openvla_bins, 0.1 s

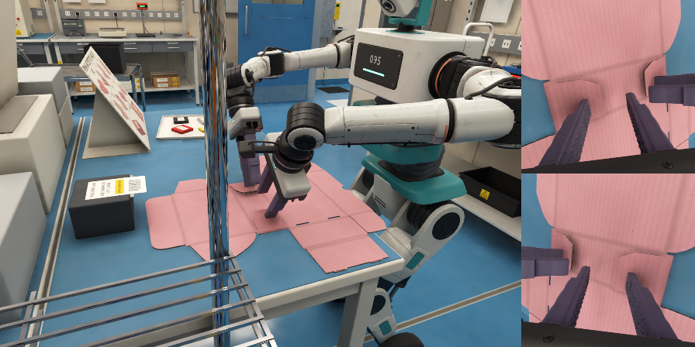R -20 18 842, 16 98 -8, -31 13 94, 50. L 14 61 760, -22 52 82, -28 -84 46, 50. Base. Camera 431, 3 -89 -45

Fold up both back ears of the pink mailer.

125 125 134 128 130 128 100 125 125 132 128 128 128 99 128 128 128
